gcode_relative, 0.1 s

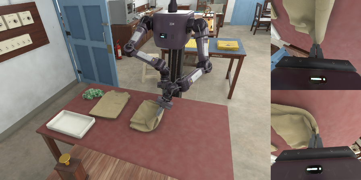R 374 95 151, 35 17 -92, -18 98 11, 4. L 589 142 151, 43 -27 -86, -17 91 -37, 3. Base. Camera 1368 514 932, -68 -48 -55, -54 84 -7

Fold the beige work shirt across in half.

T1 G91 G1 X-2.5 Y8.6 Z-8.2 A0.8 B-0.1 C-0.1 S0.0
T2 G91 G1 X-1.2 Y8.0 Z-7.8 A0.6 B0.2 C0.0 S0.0
